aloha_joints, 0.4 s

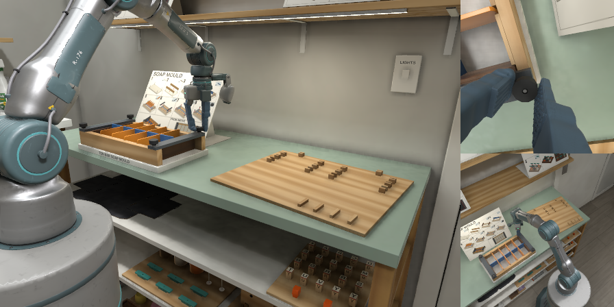R joints 11 31 88 0 60 125, 615 -115 97, 1 0 -100, 69 -72 0, 27. Torso joints 104. Base. Camera -398 -600 359, 89 34 -30, 35 -94 1
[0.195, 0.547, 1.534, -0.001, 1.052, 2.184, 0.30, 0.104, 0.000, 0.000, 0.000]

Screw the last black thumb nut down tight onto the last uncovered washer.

[0.192, 0.548, 1.533, -0.010, 1.058, 2.311, 0.00, 0.104, 0.000, 0.000, 0.000]
